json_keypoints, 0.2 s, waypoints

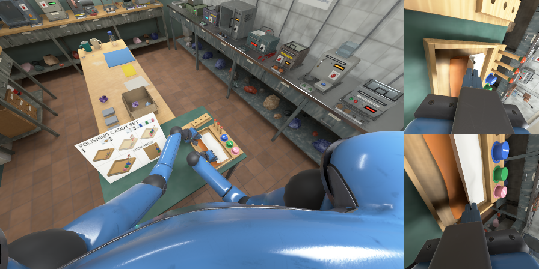R 412 -164 66, 21 -60 -77, 26 -73 64, 3. L 592 -100 65, 22 -62 -75, 25 -71 66, 3. Base. Head -12 57. Camera 98 -15 869, 53 -11 -84, -21 -98 0
{"right": {"points": [387.1, -92.2, 158.4, 409.5, -156.1, 58.7, 415.2, -172.5, 73.0]}, "left": {"points": [565.4, -25.4, 155.2, 594.5, -107.9, 72.3, 588.7, -91.7, 57.3]}, "base": [0.0, 0.0, 0.000], "head": [-0.210, 0.996]}

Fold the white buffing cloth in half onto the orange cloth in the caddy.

{"right": {"points": [382.9, -80.4, 141.4, 406.2, -146.6, 43.3, 412.2, -163.8, 59.4]}, "left": {"points": [561.6, -15.5, 138.8, 591.7, -99.8, 57.9, 585.4, -81.9, 40.9]}}
